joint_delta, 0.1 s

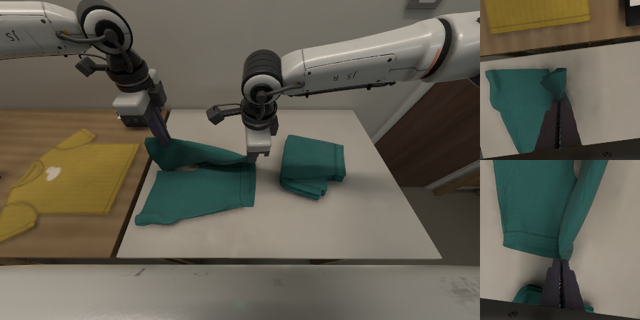R joints 103 19 -105 105 -90 76 -7, 439 -36 896, 16 -1 -99, 99 4 16, 3. L joints 111 44 -110 102 -77 82 -34, 463 211 939, 1 1 -100, 100 2 1, 3. Torso joints 331. Base. Head 0 54. Camera 143 0 1290, 58 0 -81, 0 -100 0

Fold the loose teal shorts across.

R499502496519488495519497 L497515495531487490516497 E500500
